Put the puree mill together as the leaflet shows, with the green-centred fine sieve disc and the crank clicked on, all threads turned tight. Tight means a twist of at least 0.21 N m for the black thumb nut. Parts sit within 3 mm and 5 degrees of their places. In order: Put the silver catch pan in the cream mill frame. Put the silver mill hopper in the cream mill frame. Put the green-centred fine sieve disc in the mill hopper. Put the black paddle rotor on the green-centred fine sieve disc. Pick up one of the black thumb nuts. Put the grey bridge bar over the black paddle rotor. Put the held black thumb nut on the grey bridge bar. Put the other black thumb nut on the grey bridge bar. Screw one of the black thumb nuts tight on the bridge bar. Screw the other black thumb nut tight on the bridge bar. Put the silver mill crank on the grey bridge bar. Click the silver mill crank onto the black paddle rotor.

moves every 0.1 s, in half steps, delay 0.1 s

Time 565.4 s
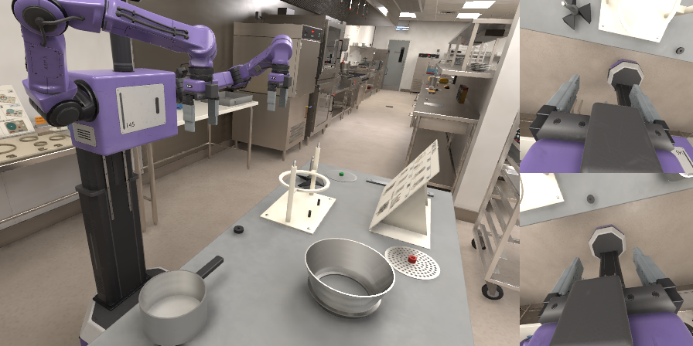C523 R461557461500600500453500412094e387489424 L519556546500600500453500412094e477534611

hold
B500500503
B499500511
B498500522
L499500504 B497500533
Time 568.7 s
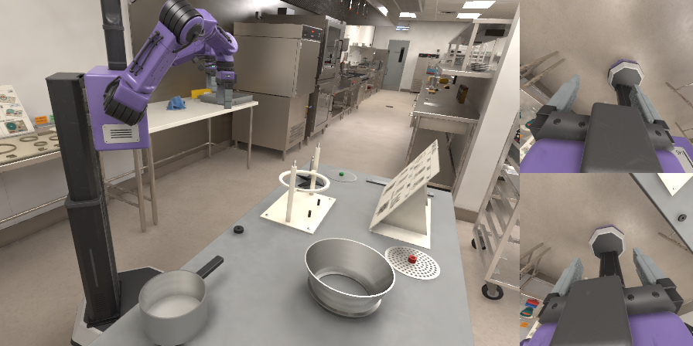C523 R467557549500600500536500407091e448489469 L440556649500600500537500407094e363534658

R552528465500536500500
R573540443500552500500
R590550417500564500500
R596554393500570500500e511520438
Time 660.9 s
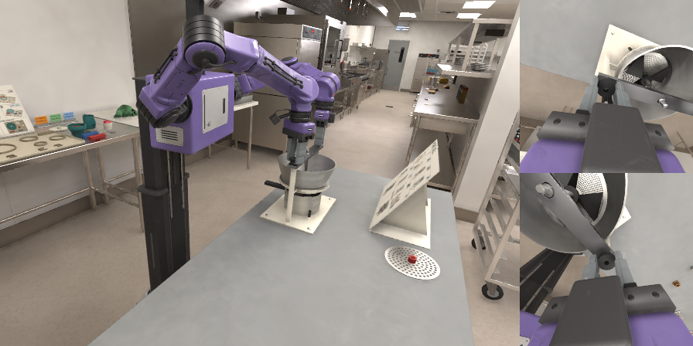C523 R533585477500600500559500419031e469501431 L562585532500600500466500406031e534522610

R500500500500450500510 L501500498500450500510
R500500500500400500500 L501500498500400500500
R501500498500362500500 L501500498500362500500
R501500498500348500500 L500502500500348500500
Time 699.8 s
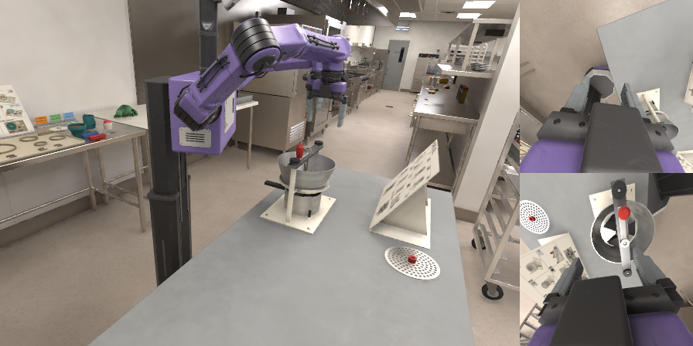C523 R556555492500600500413500549094e497501432 L569565620500600500555500417060e494525655

R505492491
hold
hold
hold
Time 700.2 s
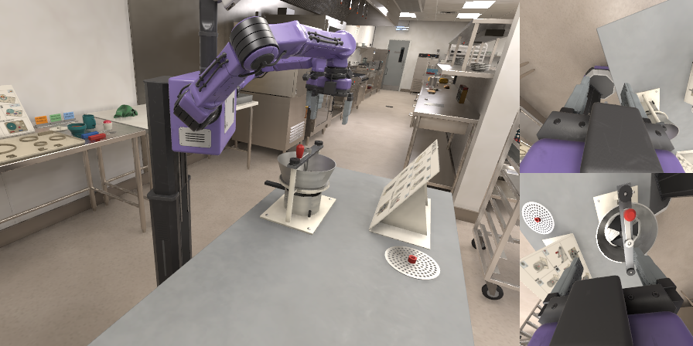C523 R558553489500600500413500549094e497500432 L569565620500600500555500417060e494525655

hold
hold
hold
hold
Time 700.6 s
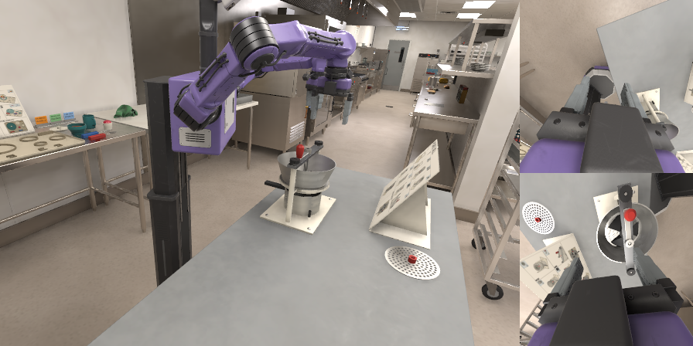C523 R558553489500600500413500549094e497500432 L569565620500600500555500417060e494525655

hold
hold
hold
hold
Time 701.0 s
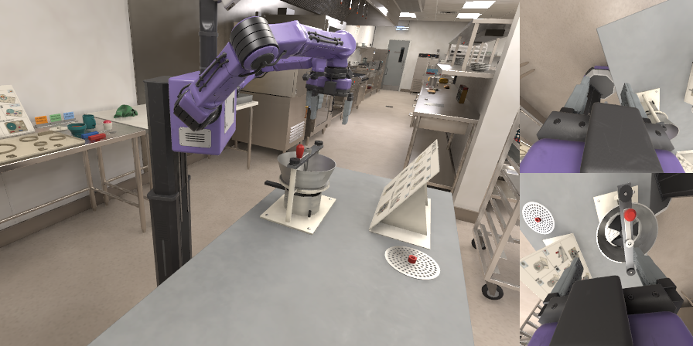C523 R558553489500600500413500549094e497500432 L569565620500600500555500417060e494525655

done
